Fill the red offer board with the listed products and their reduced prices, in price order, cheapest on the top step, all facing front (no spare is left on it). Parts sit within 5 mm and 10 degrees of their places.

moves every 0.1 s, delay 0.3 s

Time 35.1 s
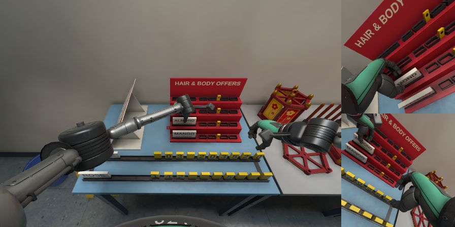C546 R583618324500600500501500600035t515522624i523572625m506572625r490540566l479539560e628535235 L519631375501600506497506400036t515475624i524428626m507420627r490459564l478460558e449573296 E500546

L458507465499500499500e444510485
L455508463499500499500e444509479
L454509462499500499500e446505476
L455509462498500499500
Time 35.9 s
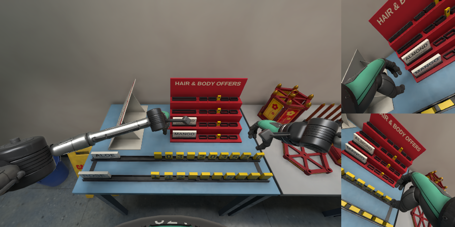C546 R583618324500600500501500600035t515522624i523572625m506572625r490540566l479539560e628535235 L493633353504600505497505400029t515475624i524431625m506431625r490460566l478461559e414577286 E500546

L454508464e459481465
L453508465499500499500e461475465
L453509467498500499500
L452509468498500498500
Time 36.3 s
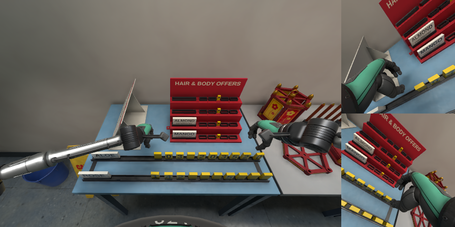C546 R583618324500600500501500600035t515522624i523572625m506572625r490540566l479539560e628535235 L471637336506600504498504400029t515475624i524431625m506431625r490460566l478461559e391572268 E500546

L450508471
L448508473
L448509477499499499500
L446509481499499498500
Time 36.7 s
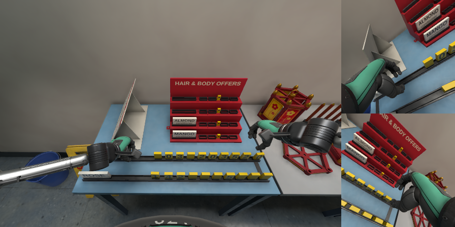C546 R583618324500600500501500600035t515522624i523572625m506572625r490540566l479539560e628535235 L451640323508600502498503400029t515475624i524431625m506431625r490460566l478461559e377560253 E500546

L448509485
L452508489500500499500
L465506492499500499500
L481503496
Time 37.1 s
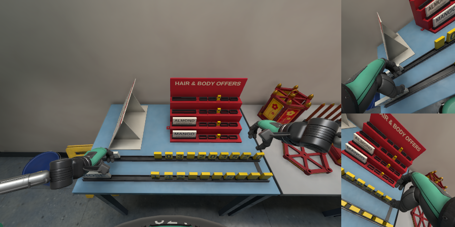C546 R583618324500600500501500600035t515522624i523572625m506572625r490540566l479539560e628535235 L429644314510600502499502400029t515475624i524431625m506431625r490460566l478461559e372546241 E500546

hold
hold
hold
hold
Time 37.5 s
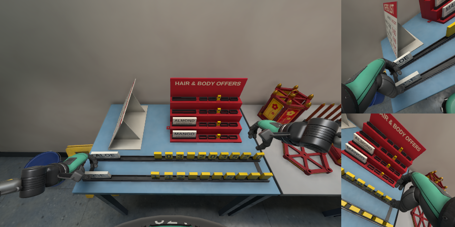C546 R583618324500600500501500600035t515522624i523572625m506572625r490540566l479539560e628535235 L418647311511599501498501400029t515475624i524431625m506431625r490460566l478461559e371541239 E500546

hold
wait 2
L501509500501500500500t500496500i500504500m500506500
L502518500t500490500i500510500m500511500
L501518499t500490500i500511500m500511500
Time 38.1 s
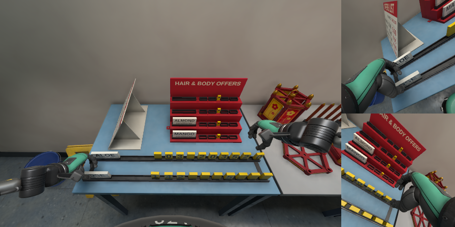C546 R583618324500600500501500600035t515522624i523572625m506572625r490540566l479539560e628535235 L417647311511599501499501400029t515475624i524431625m506431625r490460566l478461559e371541239 E500546

L500511499t500497499i500501500m500502499
Lt501490497i499504499m500505498r500499498l501500498
L500501500t500501500i500501500m500501500r500500501l501500500
Lt501492498i499506499m500506499r500500499l500500499
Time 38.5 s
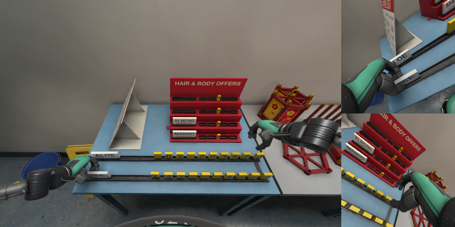C546 R583618324500600500501500600035t515522624i523572625m506572625r490540566l479539560e628535235 L418652311511599502499502400013t515468624i524439625m506440626r490460566l478461559e371545240 E500546

Lt501486495i499508497m500509496r500500497l500500498
L500498500t502479492i498509497m499510495r500500497
L500496500r500500497l501499497
L500487500r500500497
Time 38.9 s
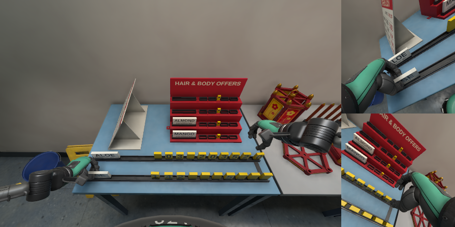C546 R583618324500600500501500600035t515522624i523572625m506572625r490540566l479539560e628535235 L418653311511599502499502400008t515465624i523442625m506442625r490460565l479461559e372546241 E500546

L503479501i499509497l501499498
L518474507r500500497l500500498
L535474514t502482494r500500497l500500498
L547478518
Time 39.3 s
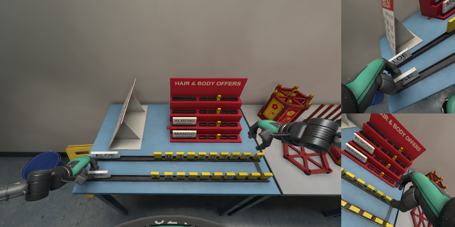C546 R583618324500600500501500600035t515522624i523572625m506572625r490540566l479539560e628535235 L418651311511599502499502400006t515464623i523442625m505443625r490460562l479460556e371545240 E500546

L550483519501500500500t501483494i499508497m500509496r500499498l500499498
L552485520501501500500t501485494m500508496e510529526
L552485520t501486495i499507498m500507497e513529530
L551485521t501487495i499506498r499499499l500499499
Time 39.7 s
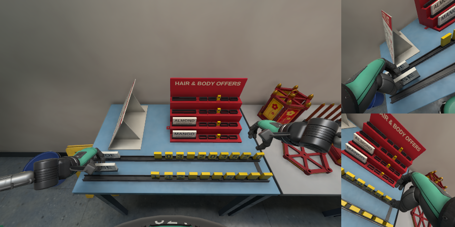C546 R583618324500600500501500600035t515522624i523572625m506572625r490540566l479539560e628535236 L433640317511599502499502400006t515464624i523442625m505443625r490460558l479460553e373549244 E500546

L551485520
L551485522501500499500t501488496r499499499
L551485523m500507497r500498499
L549485526501501500500e533522538
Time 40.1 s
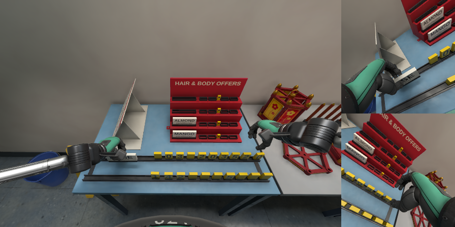C546 R583618324500600500501500600035t515522624i523572625m506572625r490540566l479539560e628535235 L451635324511599502498503400007t515464623i524442625m506442625r490459557l478459552e377558254 E500546

L548486528e536517538
L546486531e539513537
L544486533501500499500e541510534
L541487537e541506532
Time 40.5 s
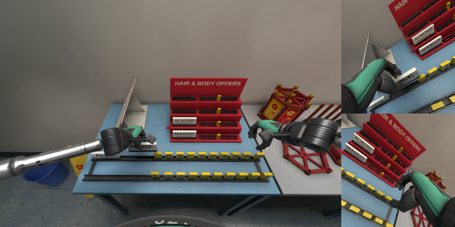C546 R583618324500600500501500600035t515522624i523572625m506572625r490540566l479539560e628535235 L472628333511599503498503400007t515464624i524442625m506442625r490457556l478458551e389570269 E500546

L539488539e542502530
L536489542501500500500e543498528
L534489544e543494525
L531490547
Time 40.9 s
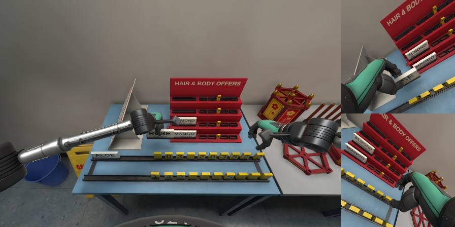C546 R583618324500600500501500600035t515522624i523572625m506572625r490540566l479539560e628535235 L493622349512599503497504400007t516464624i524442625m506442625r490457556l478458551e411574286 E500546

L529491548
L528492549502501499500
L527492548
L522499541
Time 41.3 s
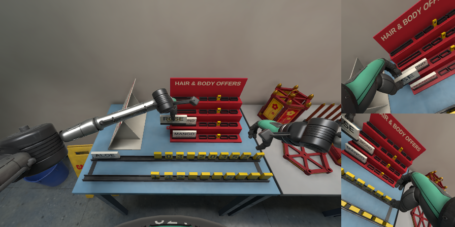C546 R583618324500600500501500600035t515522624i523572625m506572625r490540566l479539560e628535235 L506619365511599503497504400007t516464624i524442625m506442625r490457556l478458551e425572294 E500546

L517507532
L508508518
L502505507
hold
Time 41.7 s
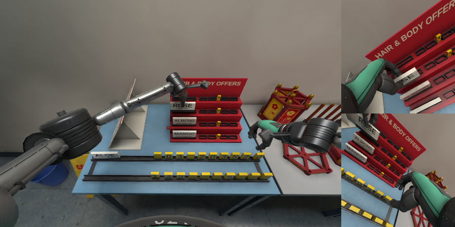C546 R583618324500600500501500600035t515522624i523572625m506572625r490540566l479539560e628535235 L517616383512599503496504400007t516464624i524442625m506442625r490457556l478458551e446566300 E500546

hold
hold
hold
L499504500
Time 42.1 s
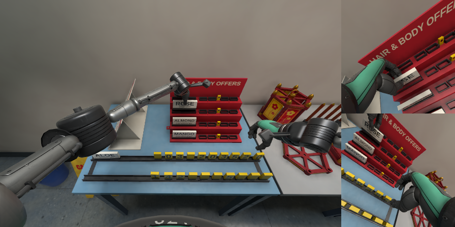C546 R583618324500600500501500600035t515522624i523572625m506572625r490540566l479539560e628535235 L520619388512599504496505400007t516464624i524442625m506442625r490457556l478458551e453565300 E500546

L498509499
L499511499e501500500
L499511499e502498502
L500509500e504498502
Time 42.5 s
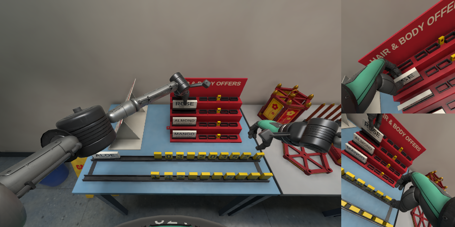C546 R583618324500600500501500600035t515522624i523572625m506572625r490540566l479539560e628535235 L520619388512599504496505400007t516464624i524442625m506442625r490457556l478458551e453565300 E500546

L499509501499499500500e505497500
L498507501e505497501
L497506501e503497502
hold
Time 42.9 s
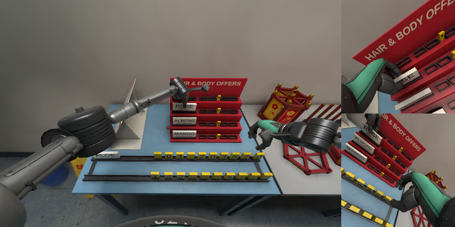C546 R583618324500600500501500600035t515522624i523572625m506572625r490540566l479539560e628535235 L520624388512599504496505400007t516464624i524442625m506442625r490457556l478458551e454565300 E500546

hold
L498506501498500500500
hold
hold
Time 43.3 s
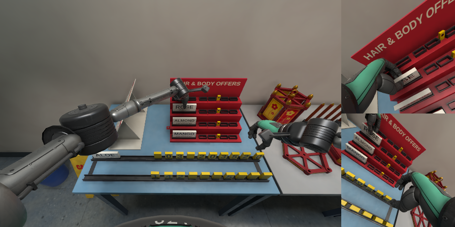C546 R583618324500600500501500600035t515522624i523572625m506572625r490540566l479539560e628535236 L520625389512599505496505400007t516465624i524443625m506444625r490457556l478458551e455564301 E500546

Lt500490497i499503499m500503499
Lt500497499i500501500m500501500
L497505501t500501500i500499500m500499500
Lt500501500i500499500m500498500
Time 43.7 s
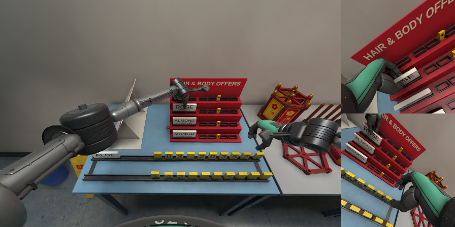C546 R583618324500600500501500600035t515522624i523572625m506572625r490540566l479539560e628535236 L520625389512599504496505400007t516465624i524443625m506444624r490457556l478458551e455563301 E500546

Lt500501500i500498500m500497500
Lt500501500i500497500m500496501
Lt500505500i500493500m500490501r500501501l500501501
Lt500508500i500491500m500485502r500501502l500500503
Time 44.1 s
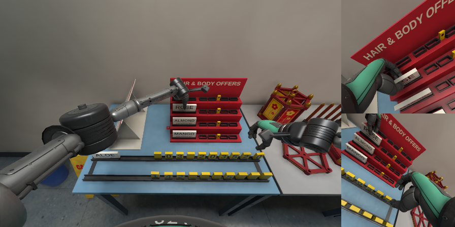C546 R583618324500600500501500600035t515522624i523572625m506572625r490540566l479539560e628535236 L520625389512599504496504400010t516468624i524442625m507444624r490457556l478458551e455563301 E500546

Lt500508500m500482503r500502506l500501504
Lt500503500i500494501m499481504r500501504l501503504
Li500495501m499480505r500501507l501502505
Li500495501m499480505r500501505
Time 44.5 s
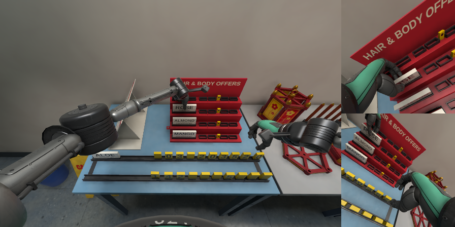C546 R583618324500600500501500600035t515522624i523572625m506572625r490540566l479539560e628535236 L520625388512599504496504400020t516474624i523436625m506442621r490458557l478459553e455563301 E500546

Lm500480505
L497500504i501495501m500479505l500500502e499495502
L496495504m501478505r500500501e496492504
L497486504t499500500m501479505e493490505
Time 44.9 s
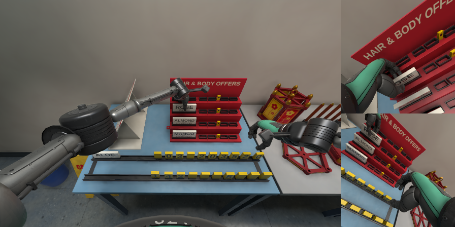C546 R583618324500600500501500600035t515522624i523572625m506572625r490540566l479539560e628535236 L520625388512599504496504400025t516475624i523433625m505437622r490460565l479461558e455564301 E500546

L497479504
L498480502i500502499
L499487497m500499500
Li500503499m500512498
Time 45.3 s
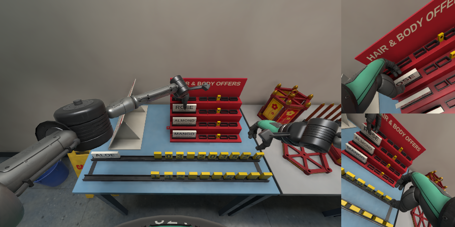C546 R583618324500600500501500600035t515522624i523572625m506572625r490540566l479539560e628535236 L520619388512599503496504400036t515475624i524428626m506420627r490460566l478461560e452560302 E500546

Li500501500m500515498
L500499499m500512498
hold
Lt500502500i498493500m498505499
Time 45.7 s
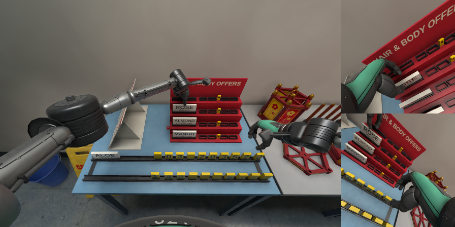C546 R583618324500600500501500600035t515522624i523572625m506572625r490540566l479539560e628535235 L519616387512599503496503400034t515475624i524431625m506422627r490460566l478461560e450559303 E500546

Li498492500m498507499
Li498492500m498509496
Li498493500m500509496
Li499495500m500509496
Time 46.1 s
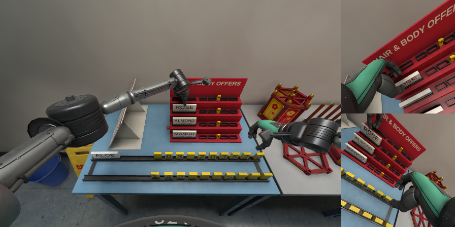C546 R583618324500600500501500600035t515522624i523572625m506572625r490540566l479539560e628535235 L519616387512599503496503400031t515476624i523428625m505432625r490460566l478461560e450559302 E500546

Lm500508496
Lm500508495
Lm500508495
Lm501508495
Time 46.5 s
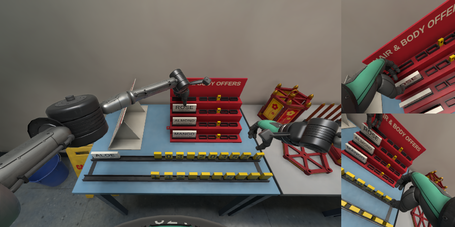C546 R583618324500600500501500600035t515522624i523572625m506572625r490540566l479539560e628535235 L519616387512599503496503400031t515477624i521419625m505443621r490460566l478461560e450559303 E500546

Lm501507494
Lm500507494
Lm499507494
Lm498506494
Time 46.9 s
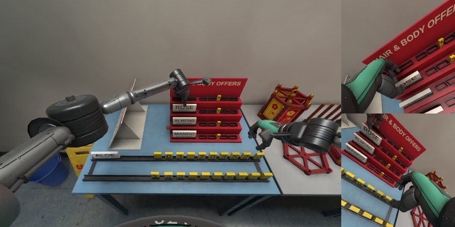C546 R583618324500600500501500600035t515522624i523572625m506572625r490540566l479539560e628535235 L519616387512599503496503400026t515477624i521419625m505454614r490460566l478461560e450559303 E500546

L499499500m499505495
L496494497m500505495
L491491491501499500500m500504495
L479498479503499501500m500504495
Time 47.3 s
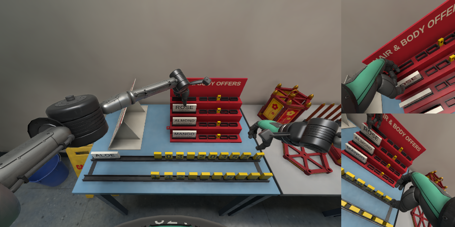C546 R583618324500600500501500600035t515522624i523572625m506572625r490540566l479539560e628535235 L519616387512599503496503400022t515477624i521418625m504462606r490460566l478461560e450559303 E500546

L468509467504499501500m501504494
L461514461504498501500m501504494
L460515459504498501500m501504494e446509483
L461516460504499502500m501503495
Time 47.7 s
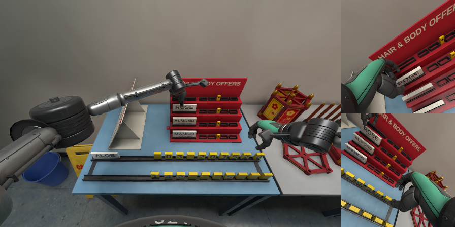C546 R582618324500600500501500600035t515522624i523572625m506572625r490540566l479539560e627535235 L513615381511599506497506400020t515477624i521418625m504467601r490460566l478461560e441560302 E500546

L462516460504499502500m501502496
L462516460504498502500
L461515460504498502500m500500498
L461515460504499502500m500500498e462501471
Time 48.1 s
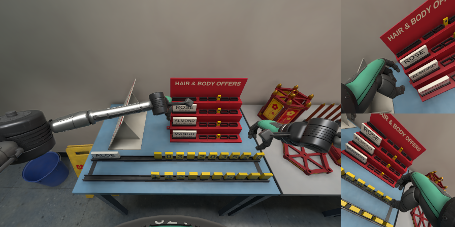C546 R583618324500600500501500600035t515522624i523572625m506572625r490540566l479539560e628535235 L495621363509599514500514401017t515477624i521418625m505471593r490460566l478461560e414565293 E500546

L461515461505499501500e464499470
L461516461505498501500m500499498e466498468
L461516462504498502500
L460515464504499502500m500499498
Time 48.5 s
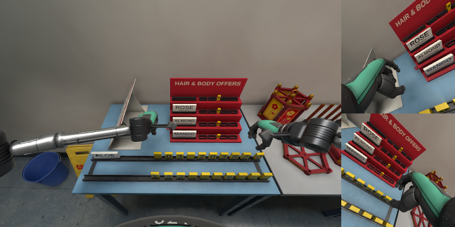C546 R583618324500600500501500600035t515522624i523572625m506572625r490540566l479539560e628535235 L481627350507598521502521402017t515477624i521418625m506472591r490460566l478461560e402567284 E500546

L458516467505499502500m500500498
L455518471505498502500m500500497
L454518476506498502500
L452518482506498502500m500500498
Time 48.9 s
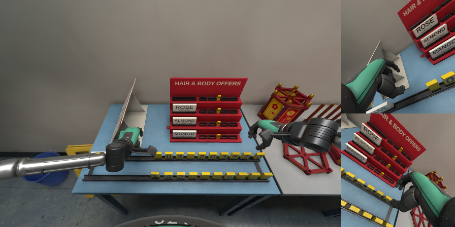C546 R583618324500600500501500600035t515522624i523572625m506572625r490540566l479539560e628535235 L464633335505596528503528404018t515477624i521418625m506471588r490460566l478461560e388565270 E500546

L451519488506498502500m500499498e487486478
L451519497506498502500m500499498
L452519505506498502500m500499498
L456517509505498502500m500499498
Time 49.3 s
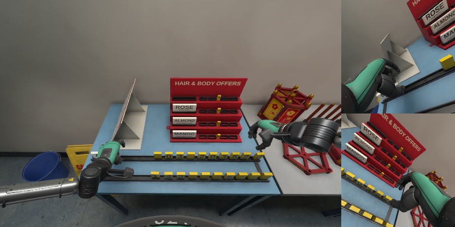C546 R583618324500600500501500600035t515522624i523572625m506572625r490540566l479539560e628535235 L444641326501593536505536407018t515477624i521418625m506471586r490460566l478461560e379561256 E500546

L463514511504498502500m500499498
L476508507503498502500m500499498
L490503504m500499498
Lm500499498
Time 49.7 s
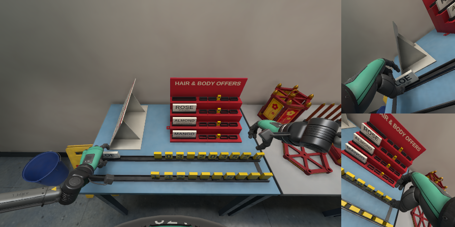C546 R583618324500600500501500600035t515522624i523572625m506572625r490540566l479539560e628535235 L424649329497590544507544410019t515477624i521419625m506469582r490460566l478461560e376557251 E500546

L500500500500500500500m500499498
Lm500499497
L500500500
Lm500499498
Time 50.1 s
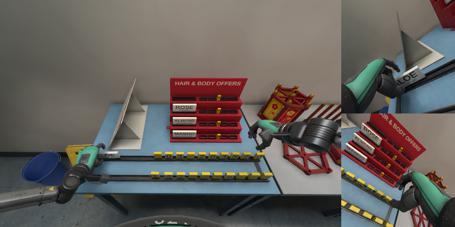C546 R583618324500600500501500600035t515522624i523572625m506572625r490540566l479539560e628535235 L421650330496589545507545411019t515477624i521419625m506468580r490460566l478461560e376558251 E500546

L502502500m500499498
L502506499500501500500m500499498
L502511498m500499498
L501513498m500499498
L500511498m500499498
L499507498m500499498
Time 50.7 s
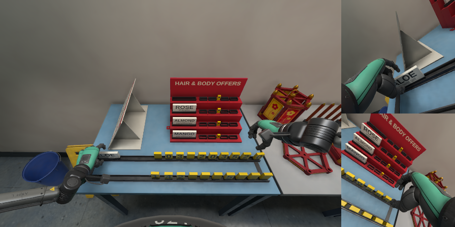C546 R583618324500600500501500600035t515522624i523572625m506572625r490540566l479539560e628535235 L421651330497589545507545411020t515477624i521419625m506466576r490460566l478461560e377559251 E500546

Lm500499498
hold
hold
Lt500493501i501504501
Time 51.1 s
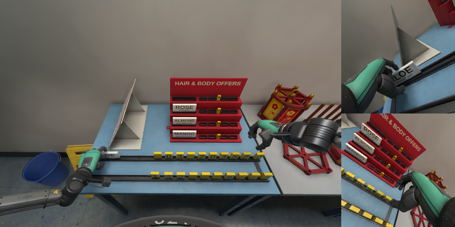C546 R583618324500600500501500600035t515522624i523572625m506572625r490540566l479539560e628535235 L421656329497589545507545411021t515477624i521419625m506465573r490460566l478461560e378561252 E500546

Lt502485498
Lt502484497
Lt502484496i500505500
Lt502484495i499506500
Lt503485494
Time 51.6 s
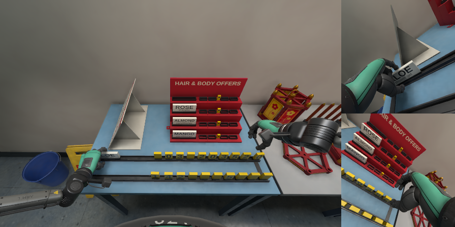C546 R583618324500600500501500600035t515522624i523572625m506572625r490540566l479539560e628535235 L421656329497589545507545411014t515472625i522421626m506465572r490460566l478461560e378561252 E500546

Lt503486494i499506500
Lt503488495i500506500
Lt502488494i500507499
Lt502487493
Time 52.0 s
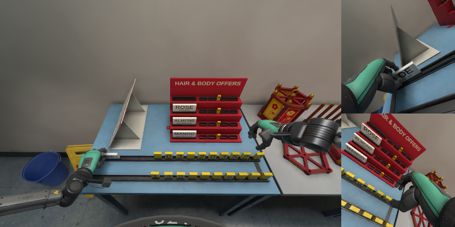C546 R583618324500600500501500600035t515522624i523572625m506572625r490540566l479539560e628535235 L421656329497589545507545411000t518450618i521427626m506465572r490460566l478461560e378561252 E500546

Lt501487492
hold
Lt501489493
Li499509499
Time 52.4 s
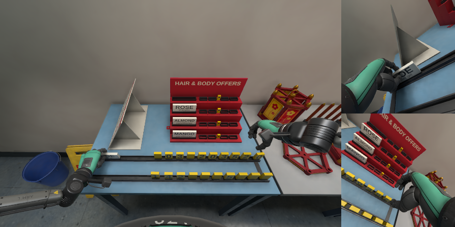C546 R583618324500600500501500600035t515522624i523572625m506572625r490540566l479539560e628535235 L421656329497589545507545411000t519447617i522426627m506464572r490460566l478461560e378561252 E500546

hold
hold
hold
hold
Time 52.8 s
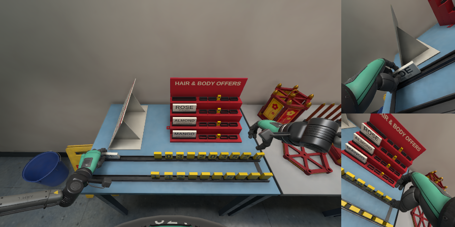C546 R583618324500600500501500600035t515522624i523572625m506572625r490540566l479539560e628535235 L421656329497589545507545411000t519445617i522425627m506464572r490460566l478461560e378561252 E500546

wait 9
L500498499
L501495499
L501488500
L503480499
L516473494
L532470489e498493501
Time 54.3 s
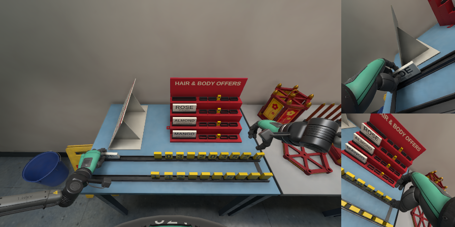C546 R583618324500600500501500600035t515522624i523572625m506572625r490540566l479539560e628535235 L422654329497589545507545411000t519445617i521425627m506464572r490460566l478461560e377560251 E500546

L543472487
L548476489
L551479498
L551479509
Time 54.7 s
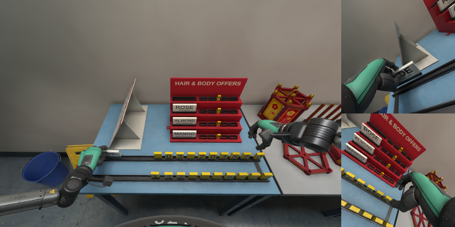C546 R583618324500600500501500600035t515522624i523572625m506572625r490540566l479539560e628535235 L430643326497589545507545411000t519445617i521425627m506464572r490460566l478461560e376557251 E500546

L549480519500501500500
L547481525e523518532
L544481529e526515535
L543481531e529514534
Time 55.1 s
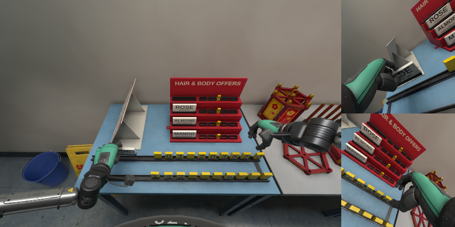C546 R583617324500600500501500600035t515522624i523572625m506572625r490540566l479539560e628535235 L451634326497589545507545411000t519445617i521425627m506464572r490460566l478461560e382565259 E500546

L542482534e531513532
L541482536e533509532
L540482536e534506530
L539483537e535505528
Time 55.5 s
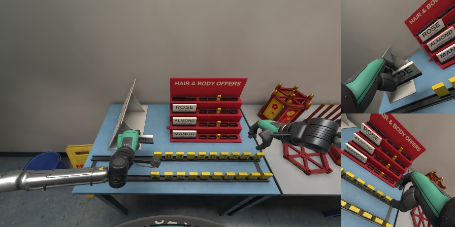C546 R583618324500600500501500600035t515522624i523572625m506572625r490540566l479539560e628535235 L469627338497589545506545411000t519445617i521425627m506464572r490460566l478461560e394572273 E500546

L538483537e536502527
L538483537501501499500e537499526
L538483538e539497524
L538483538e541495521
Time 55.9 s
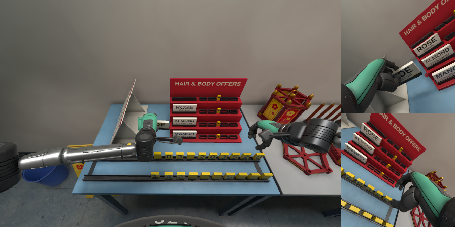C546 R583618324500600500501500600035t515522624i523572625m506572625r490540566l479539560e628535235 L486620353497589545506545411000t519445617i521425627m506464572r490460566l478461560e410574286 E500546

L538483538e543493519
L538482538e545490517
L536486540e547489515
L532489541
